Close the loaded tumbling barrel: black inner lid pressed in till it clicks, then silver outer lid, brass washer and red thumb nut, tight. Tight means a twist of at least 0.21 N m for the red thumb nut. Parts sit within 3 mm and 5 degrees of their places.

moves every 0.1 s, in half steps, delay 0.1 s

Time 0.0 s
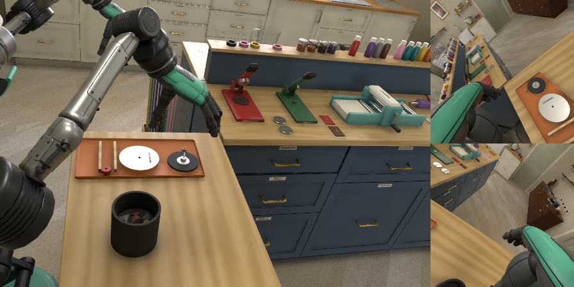C534 R501603417500600500598500519096t515488623i521606624m504606625r487607622l472604602e447596344 L452612512501600500402501480096t515512623i521394624m504394625r487393622l472396602e374609556

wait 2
Li501500500r500511501l500502501
Li502500500m501500500r500542494l502524507
Li502500500m502500500r502563467l506554496
Lr503550448l507561468
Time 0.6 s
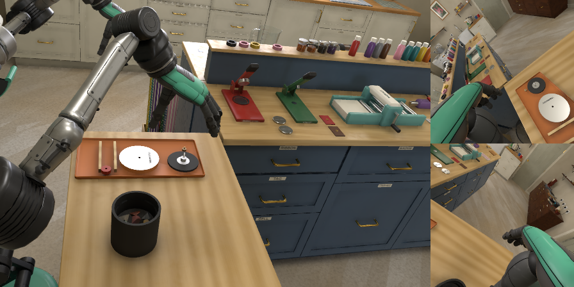C534 R501603417500600500598500519096t515488623i521606624m504606625r487607622l472604602e447596344 L452612512501600500402501480096t515512623i522395624m505394625r487424620l473412608e374609556

Ll505538455
Ll501511465
Ll500500486
Lr500499495l501500495
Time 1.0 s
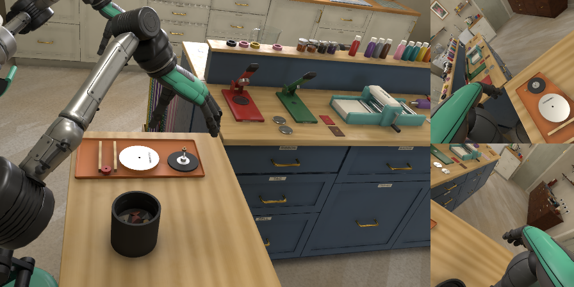C534 R501603417500600500598500519096t515488623i521606624m504606625r487607622l472604602e447596344 L452612512501600500402501480096t515512623i523394624m506394625r490460571l478462564e374609556

Rt500499499i500502499 Ll501499497
Rt500492497i500509496m500505498r500503499 Lr500500498l501500499
Rt499485492i500517490m500514492r500509495l499505497 Lr500500499l500499499
Rt501480487i500522485m500516489r500515490l499511492
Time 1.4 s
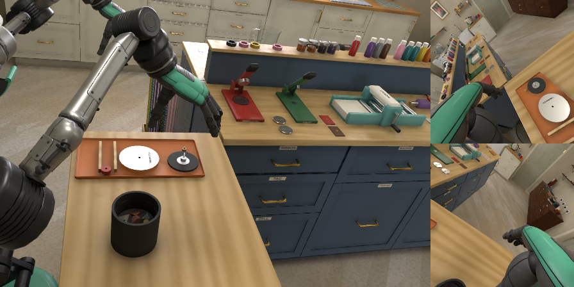C534 R501603417500600500598500519096t515484621i521609623m504609624r487608621l472605602e447596344 L452612512501600500402501480096t515512623i523394624m506394625r490460567l479462561e374609556

Rt501484487i500517487m500515488r500517488l498517485
Rt499491492i500510491m500509492r500511491
Rt499495496i500504495m500508494r500508494
Rt500498497r500506495l500504495
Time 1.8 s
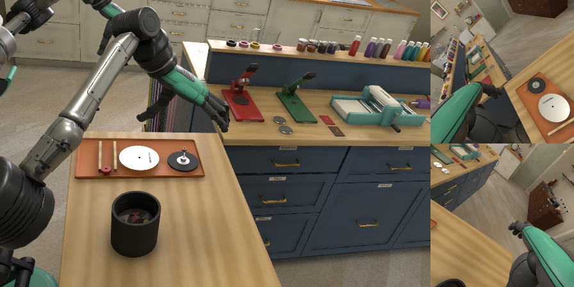C534 R501603417500600500598500519096t515465608i521629609m504627611r487626609l470620589e447596344 L452612512501600500402501480096t515512623i523394624m506394625r490460566l479461560e374609556

Rl499504495
Rr500502498e507510505
Re517528511
R500500500e524542516
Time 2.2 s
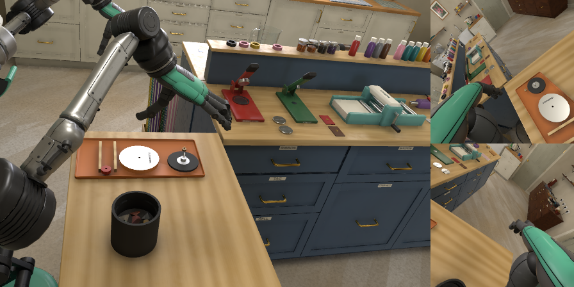C534 R501603417500600500598500519096t515463606i521630607m504631609r487631604l470623586e448597344 L452612512501600500402501480096t515512623i523394624m506394625r490460566l479461560e374609556

Re526540521
Re522542524 Le504504500
Re523544529
Re520542530 Li501502501
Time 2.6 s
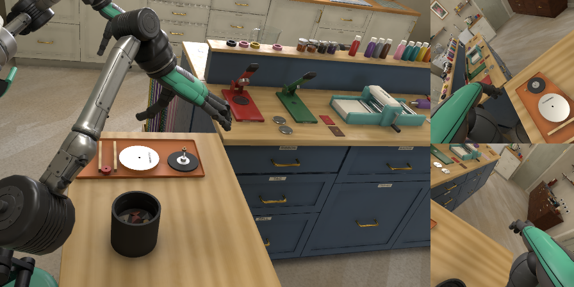C534 R501603417500600500598500519096t515463606i521630607m504631609r487631604l469624585e452606348 L452612512501600500402501480096t515512623i523394624m506394625r490460566l479461560e375610556

R499508493506500502500 L505508498t500494501i501509501m500506500
R497520481513498505500 L517518494t500489501i500514501m500512500
R498536467527496509500 L535534488500502500500t500489501i500512500m500512500
R496556451538492513500 L550550484500504500500t500488500i500510500m500512500
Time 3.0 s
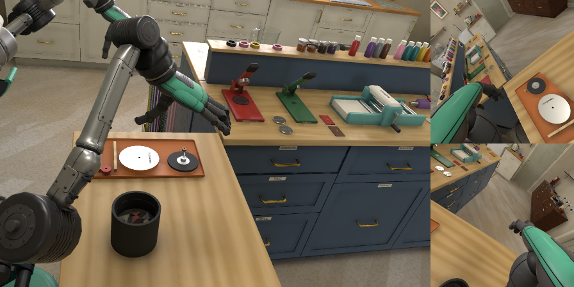C534 R500606415498600507598501520096t515463606i521630607m504631609r487631604l469624585e454613349 L455614512501600500402501480084t515504624i524407626m506403625r490460566l479461560e376610556

R496570442547490517500 L562564480500504500500t500487500i500511500m500512500e528506496
R493574437551490519500 L567570478500504500500t500487500i500511500m500512500e532506496
R493576437553492517500 L569572479500504500500t500488500i500511500m500512500
R493578439553492517500 L571574479501504498500t500489500i500506500m500512500
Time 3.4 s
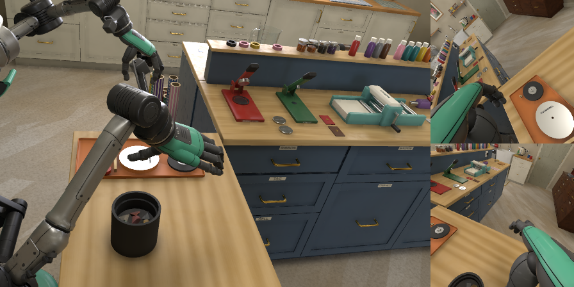C534 R499620404485591539596504528096t515463606i521630607m504631609r487631604l469624585e444629331 L468628508500600500401500483055t515489624i524420626m506418625r490460566l479461560e382611555

R492576441553490519500 L571574479499504497500t500491500i500506500m500505500
R492578441553490519500 L571574479499504497500t500498500i500504500m500505500
R493584448555492518500 L571572479501504498500t500498500
R491592459553492517500e435542480 L571572479501504498500t500494499i500504499m500505499r500500499l500500499
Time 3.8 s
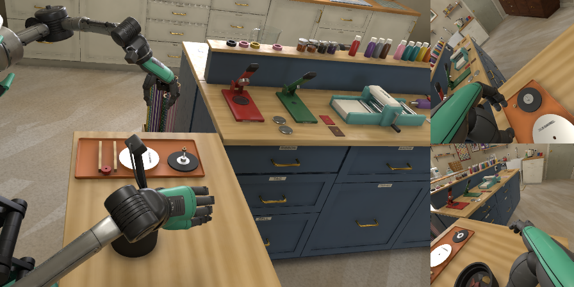C534 R496636393471567568593504536096t515463606i521630607m504631609r487631604l469624585e423638314 L483644503500600500401500486038t515480624i524427626m506427625r490460566l479461560e392615552

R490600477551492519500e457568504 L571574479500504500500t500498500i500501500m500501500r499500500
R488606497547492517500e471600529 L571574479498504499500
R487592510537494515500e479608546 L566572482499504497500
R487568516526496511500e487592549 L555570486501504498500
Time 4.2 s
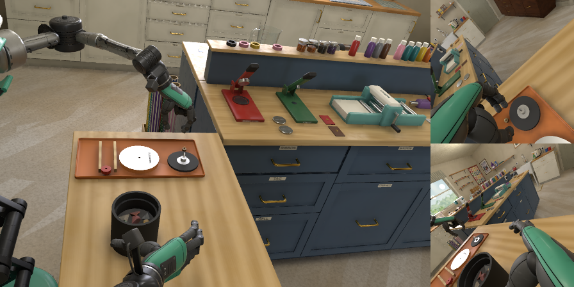C534 R494655391460535585591500542096t515463606i521630607m504631609r487631604l469624585e412651314 L498659499499600500401499489034t515478624i524429626m506429625r490460566l479461559e403619546

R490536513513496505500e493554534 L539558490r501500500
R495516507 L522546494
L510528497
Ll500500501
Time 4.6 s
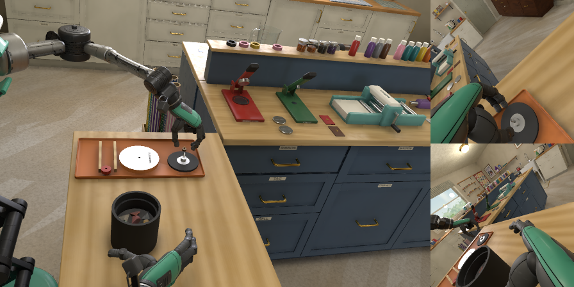C534 R492662393457526587590500544096t515463606i521630607m504631609r487631604l469624585e410664321 L506671497499600500400499491034t515478624i524428626m506429625r490460566l479461559e410624542

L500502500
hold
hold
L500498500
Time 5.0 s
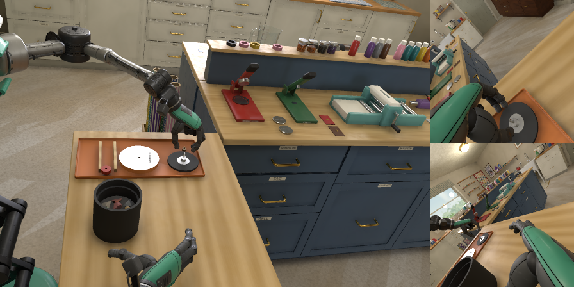C534 R492662393457526586590500544096t515463606i521630607m504631609r487631604l469624585e410664321 L506672497500600500400500491034t515478624i524428626m506429625r490460566l479461560e410624542

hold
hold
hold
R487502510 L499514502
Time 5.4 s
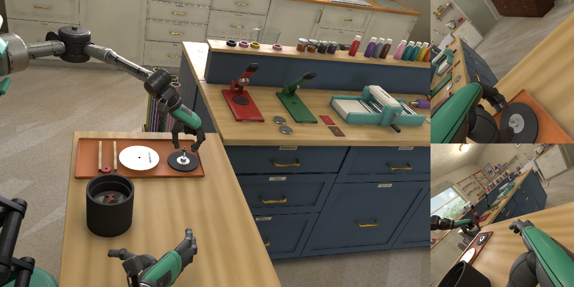C534 R492662393457526586590500544096t515463606i521630607m504631609r487631604l469624585e410664321 L506672497500600500400500491034t515478624i524428626m506429625r490460566l479461560e410624542

R473506524 L498530504498500499500
R456512538 L498540506e494510504
R444516548 L498540504e497508503
R438520552 L499536502
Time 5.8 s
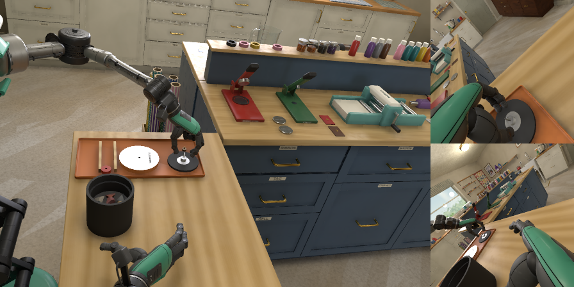C534 R486664399457526586590500544096t515463606i521630607m504631609r487631604l469624585e407665320 L506678498500600499400500491034t515478624i524428626m506429625r490460566l479461560e409626542

R438520552 L500528500
R443518555 L500516500
R449516555
R459516552
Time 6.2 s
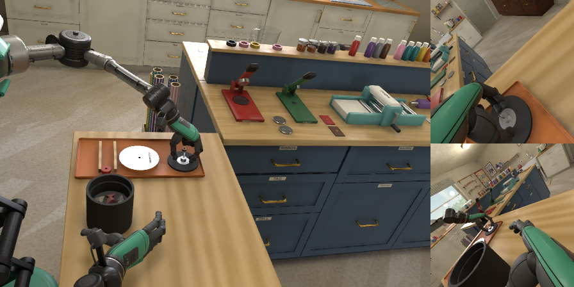C534 R473668410457526586590500544096t515463606i521630607m504631609r487631604l469624585e398667319 L506683498500600499400500491034t515478624i524428626m506429625r490460566l479461560e410628542

R469516550
R476514548
R478512547
R481510542
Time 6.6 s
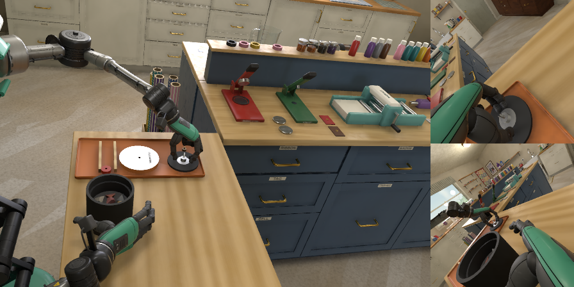C534 R467672421457526586589500545096t515463606i521630607m504631609r487631604l469624585e396669320 L506683498500600499400500491034t515478624i524429626m506429625r490460566l479461560e409628542

R482510534 Li500499500
R490506520
hold
hold
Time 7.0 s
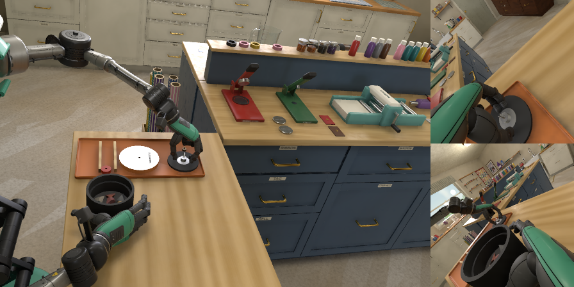C534 R464673427457526586590500545096t515463606i521630607m504631609r487631604l469624585e397671322 L506683498500600499400500491035t515478624i524428626m506429625r490460566l479461560e409628542

hold
Rt500505506i500495505m500494505r500495505l502495506 Lt500495500i500506500m500505500
hold
Rt500504504i500494505m500494505r500494505l502495505 Lt500495500i500506500m500505500
Rt500503502i500493505m500494504r500493505l501495505 Lt500496500i500506500m501500500
Rt500503502i500493505m500494504r500494504l500495505 Lt500496500i500506500
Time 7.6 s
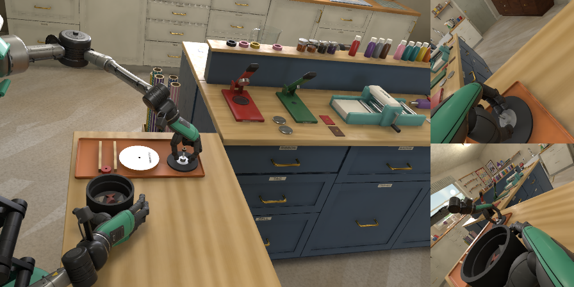C534 R464673427457526586590500545096t515468611i521625612m504625613r487626609l471618591e397670322 L506683498500600499400500491025t515473624i524434626m506433625r490460566l479461560e409628542

Rt500503502i500494504m500495504r500494504l500495504 Lt500496500i500506500m500498500
Rt500503502i500494504m500495504r500495504l500495504 Lt500499500i500502500m500501500
Rt500504502i500495503m500495503r500495503l500495503 Lt500496499i499503499m500503499l500500499
Rt500504502i500495503m500494503r500495503l500495503 Lt500492498i499505498m500505499r500500497l501500497
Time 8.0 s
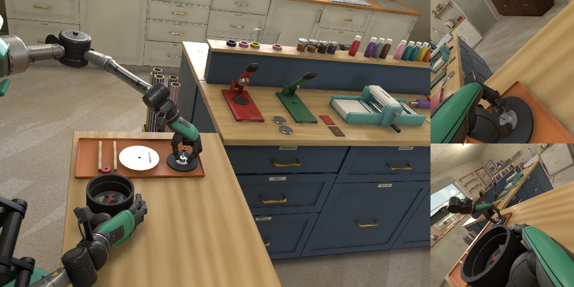C534 R464673427457526586590500545096t515472614i521616618m504618619r487618615l472611597e397670322 L506683498500600499400500491021t515471625i524438626m506432625r490460566l479461560e409628542

Rt500505503i500495503m500495503r500495503l500495503 Lt501490497i499506497m500505498
Rt500504503i500496503m500496503r500496503l500496503 Lt501488497i499508498m500505499r500500497l501499497
Rt500504503i500501500m500496503r500496503 Lt501489497i499509498r500500497l501500497
Rt500504503m500495503r500495503 Ll500500498
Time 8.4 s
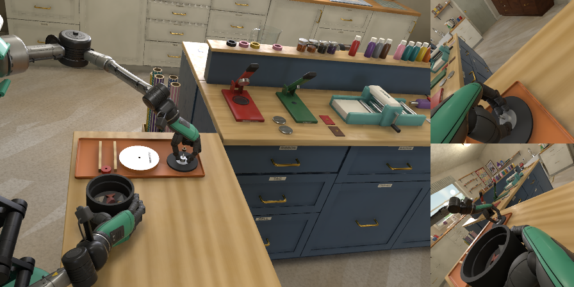C534 R464673427457526586590500544096t515478617i521612621m504612622r488612619l472605601e397670322 L506683498500600499400500491017t515469624i524437626m506438624r491460563l479461557e409628542

Rt500504502m500494502r500494502l500499501 Li498510497r499500497l500500498
R497500501t500507503m500499500r500494501l500499501 Lr499500497l500500498
Rt500507503i500499500r500499500 Lt501494498i499508497m500499500l500499498
Rr500501500l500498501 Lt501497499i499506498m500497501r500499498
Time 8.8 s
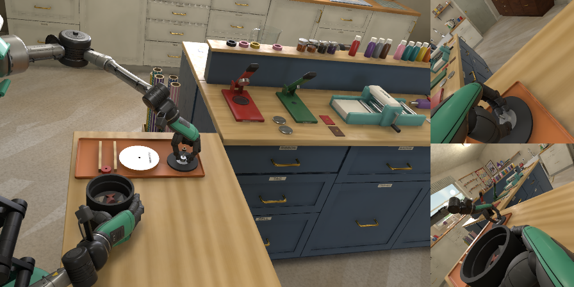C534 R464673427457526587590500544096t515483621i521613620m504608625r488607621l472603603e397670322 L506683498500600499400500491015t515469624i524437626m506440624r490460560l479461554e409628542

Rt500502500i500495502m500497501l500499500 Ll500499499
Rt500506501i500494503m500495501r500498501 Lr500498500l500499500
Rt500510502i500492503m500493501r500496501l500501500 Lt501495499r500499501l500500501
Rr500496501 L498492499
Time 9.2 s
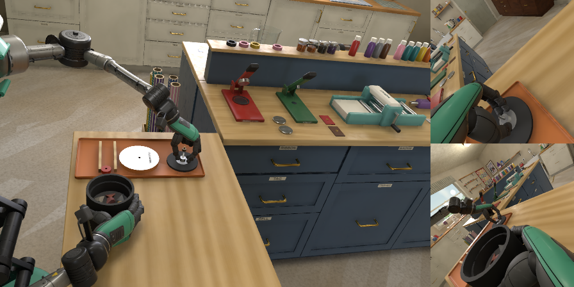C534 R464673427457526586590500544096t515486621i521612621m504609624r488609621l472602603e397671322 L506683498500600499400500491018t515470624i524437626m506437625r490459558l478459552e409628542

L498478499
R497498501500500500500 L496456494
Ri500495502 L489438485
L476432464
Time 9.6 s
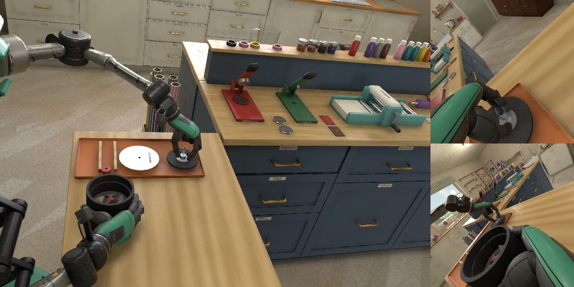C534 R464673427457526587590500544096t515487622i521610621m504608624r488608621l472603603e396671322 L506679497500600500400500491018t515470624i524437626m506437625r490458559l478460554e409627542

L461440437t501493498m500501499
L451448419t501492498i499507498m500502499r500499499l501499499e510474491
L446452415t501491498r500499498e517472485
L446452415t500494499i499504499m500502500l500499498
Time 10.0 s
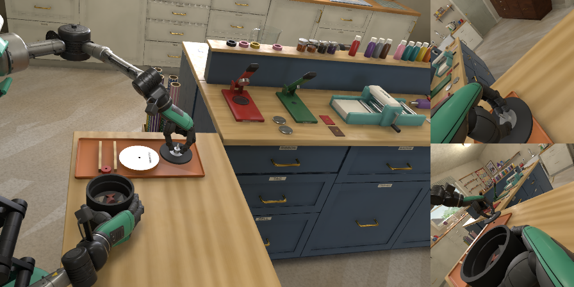C534 R464673427457526587590500544096t515487622i521611621m504608624r487608621l472602603e396670322 L499666486500600499400500491011t515466623i523441625m506438624r490458559l478459553e410622542

L447454413t500495499i500503500m500502500r500499498
L447452413t499503502i501501501m500502501r500502509l500502507
L445456413t499503502i501501501m500502501
L445460413t499501502i500502501m500503501e534470460
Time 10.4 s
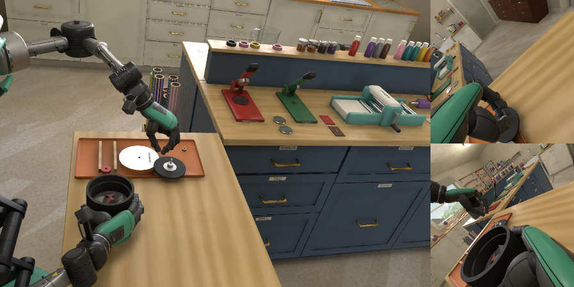C534 R464673427457526587590500544096t515487622i521611621m504609624r487608621l472602603e396670322 L487656467501600499400501491002t516460622i523446624m506440624r490458559l478459553e415617537

L462474439t500497501i500504501m500504501
L484488476t500496500i500504500m500504500
R499500502t500506501m500493501r500496501 L496498498500502500500t500495500m500505500
Lt500497500m500503500
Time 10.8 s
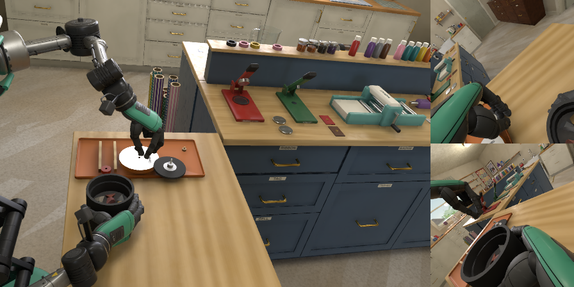C534 R464673427457526587590500544096t515487622i521611621m504609624r487608621l472602603e396670322 L480651455500600499400500491000t515460625i524448626m506444625r490459566l478461559e420613531

L499500502500500500500t501495498i499503499m500502499r500500499
L500500500t501491497i499505498m499503498r500500497l500500498
Lt501488495i498506497m499505497l501500497
L499492502t501492497i499503498m500502498l501500498
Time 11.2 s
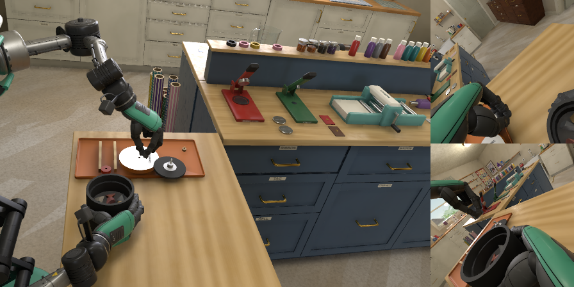C534 R464673427457526587590500544096t515487622i521611621m504608624r487608621l472602603e396670322 L480651455500600500400500491000t515457624i524450625m506447625r490459565l478461559e420613531

L499478502t501505500i500493501m501493501r500500501l501500501
L500466500t501518501i501484501m500487501r500500502l500500502
L498464499t500522501i500481500m500483501
L498472499m500487501r500500501l500500502
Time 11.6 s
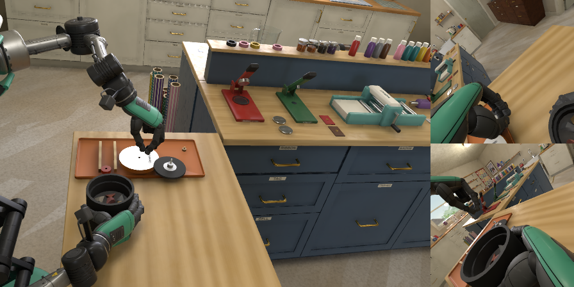C534 R464673427457526587590500544096t515487622i521611621m504608624r487608621l472602603e396670322 L480647455500600500400500491004t515462624i524443626m506441625r490460565l479461558e420612531

L499484502i499492500m500492500l500500501
Lm500497500
hold
L500500500
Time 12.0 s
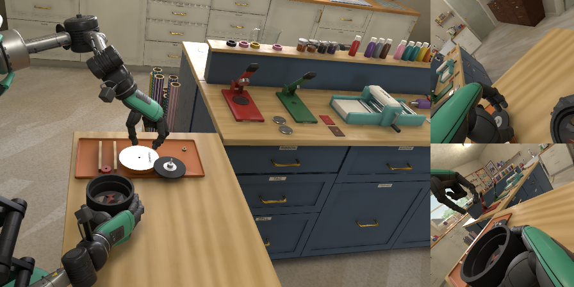C534 R464673427457526587590500544096t515487622i521611621m504608624r487608621l472602603e396670322 L480643455500600500400500491035t515478624i523428626m506428625r490460566l479461560e420610530

L498496506
L491486518
L484472534
L475458550
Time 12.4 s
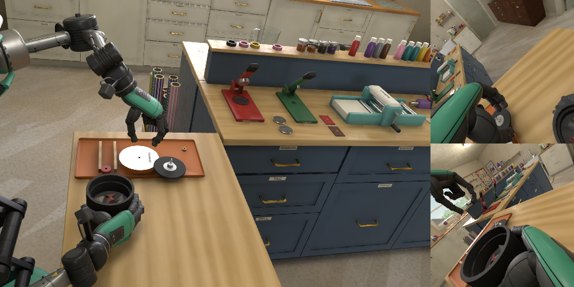C534 R464673427457526587590500544096t515487622i521611621m504608624r487608621l472602603e396670322 L479641457500600500400500491035t515478624i523428626m506428625r490460566l479461560e419610532

L470450563500498500500e452482543
Rt498506502i500495502m501493502r501496501 L467444571
L467442571
L468446567
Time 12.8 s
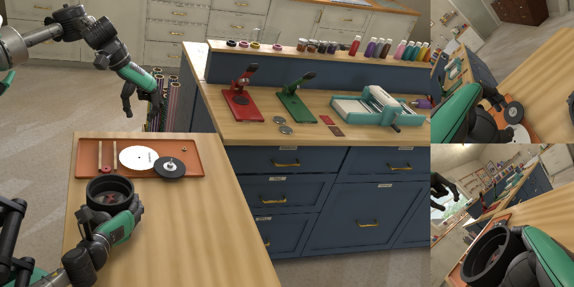C534 R464673427457526587590500544096t515486622i521611621m504608625r488608621l472602603e396670322 L472630471501600499401501490035t515478624i523428626m506428625r490460566l479461560e410607540

L473454556501498503500
Rt499508502i500497501m500495501r500495501 L479466541
Rt500508502r500498501 L488480525
hold
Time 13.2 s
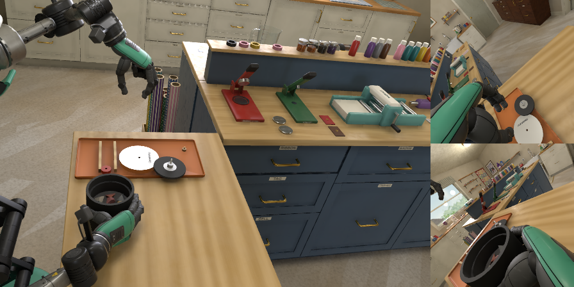C534 R464673427457526587590500544096t515486622i521611621m504608625r488607621l472602603e396670322 L467622481500600500401500489035t515478624i523428626m506428625r490460566l479461560e401606546

hold
Rm500493501r500495501
hold
L504506502
L513518501
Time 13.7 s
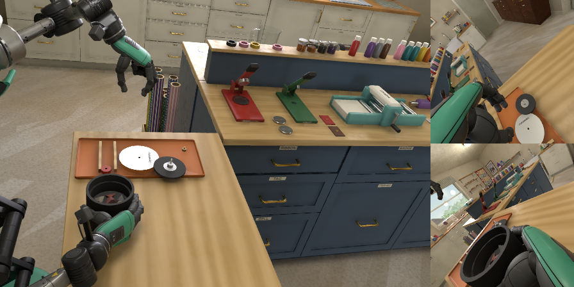C534 R464673427457526587590500544096t515486622i521611621m504608625r488608621l472602603e396670322 L467622482500600500401500489035t515478624i523428626m506428625r490460566l479461560e400606547

L527536502
L540554503501498503500
L549568503e518520492
L555576503501498503500e518520492
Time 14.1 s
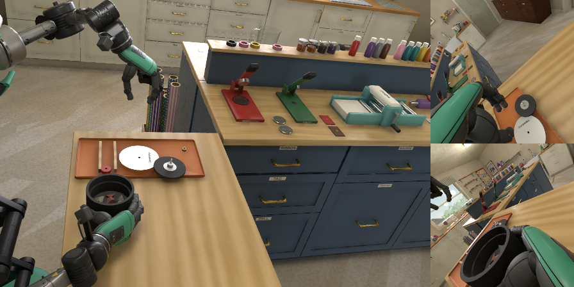C534 R464673427457526587590500544096t515486622i521611621m504608625r488608621l472602603e396670322 L472629483499600500401499489035t515478624i523428626m506428625r490460566l479461560e402609546

L557580504
L557580504499498502500
L557580504
L559580504502498501500
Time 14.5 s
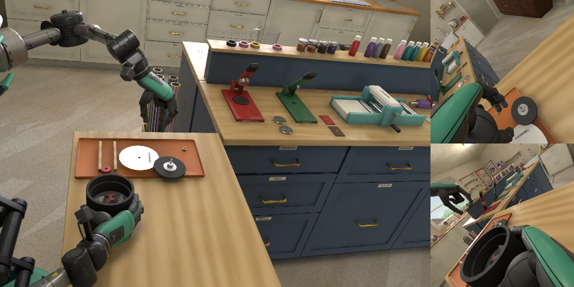C534 R464673427457526587590500544096t515486622i521611621m504608625r488608621l472602603e396670322 L484645483496600500401496487035t515478624i523428626m506428625r490460566l479461560e407614544

L552578504502498501500
L544572503
L532562502500500500500e513518488
L517548500
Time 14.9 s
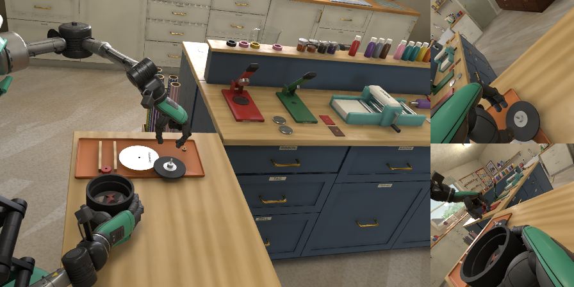C534 R464673427457526587590500544096t515486622i521611621m504608625r488608621l472602603e396670322 L495662484494600501401495486035t515478624i523428626m506428625r490460566l479461560e412621540

L506530500
L502514501
hold
hold
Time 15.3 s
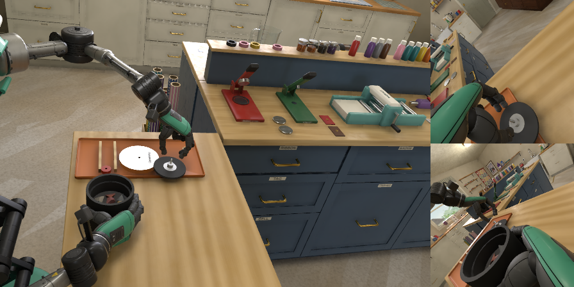C534 R464673427457526587590500544096t515486622i521611621m504608625r488608621l472602603e396670322 L498669484494600501401495486035t515478624i523428626m506428625r490460566l479461560e413623539

hold
hold
hold
L499498502
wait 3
L496512500
L495528502
